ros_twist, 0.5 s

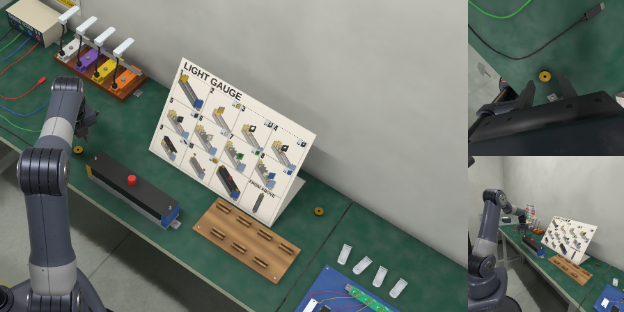R 304 400 45, 1 0 -100, 99 13 1, 48. Base. Camera -32 -671 1536, 38 45 -81, 84 -54 9

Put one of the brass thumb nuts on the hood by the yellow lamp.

twist: {linear: {x: -0.003, y: 0.000, z: -0.052}, angular: {x: 0.00, y: 0.00, z: 0.01}}
gripper: {position: 0.048}
cmd_vel: {linear: {x: 0.000, y: 0.000}, angular: {z: 0.000}}
